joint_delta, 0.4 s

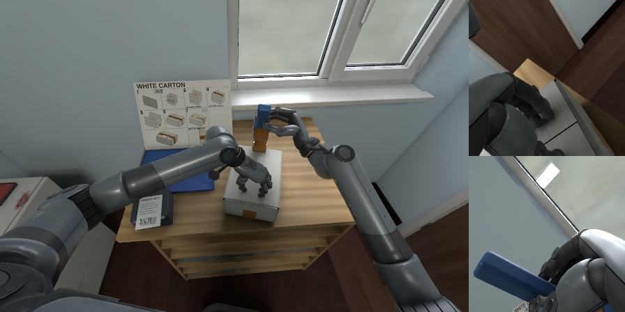R joints 17 25 -17 104 108 -24 3, 609 -4 318, 4 100 1, 93 -4 36, 17, tips 19 28 124, 25 60 124, 6 63 124, -14 66 121. L joints 36 40 -48 109 75 -67 -34, 484 10 120, 0 -1 -100, 3 100 -1, 38, tips 17 -21 123, 26 -75 125, 6 -76 125, -15 -78 121. Torso joints 778. Base. Camera 126 12 681, 66 11 -74, 16 -99 0

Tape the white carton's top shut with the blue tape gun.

R476517488534489513522485t508534486i499485494m500486494r500493498 L499499498496500500497505t501503500i500499500m500500499r500500500 B500500500
